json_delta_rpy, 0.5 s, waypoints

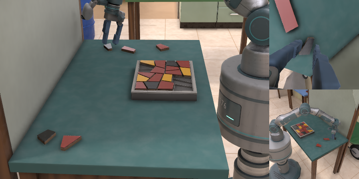R 465 -575 40, 27 3 -96, 96 9 27, 37. Base. Camera 870 1006 604, -29 -85 -45, -94 33 -2

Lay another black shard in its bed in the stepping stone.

{"arm": {"position": {"x": 0.0, "y": 0.0, "z": -22.6}, "rotation": {"roll": 0.0, "pitch": 0.1, "yaw": -0.4}}, "base": {"forward": 0.2, "left": 0.0, "turn_left": 0.0}}
